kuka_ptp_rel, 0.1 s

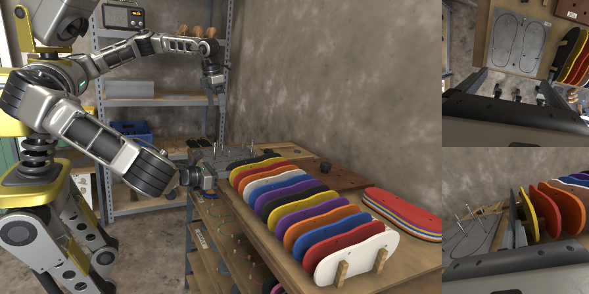R joints 63 34 -109 99 -38 -74 -62, 561 -121 52, 100 6 -2, 6 -100 0, 3. L joints 116 15 -109 72 -72 81 -123, 550 68 241, 21 1 -98, 7 -100 0, 110. Torso joints 429. Base. Camera 249 -863 439, 31 88 -35, 95 -31 7

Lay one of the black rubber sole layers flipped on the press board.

R: PTP_REL {A1 2.32, A2 0.81, A3 -0.36, A4 2.58, A5 2.05, A6 -0.61, A7 -1.28}
R: GRIP(0.0)
L: PTP_REL {A1 0.05, A2 0.01, A3 0.03, A4 -0.04, A5 0.04, A6 0.07, A7 -0.05}
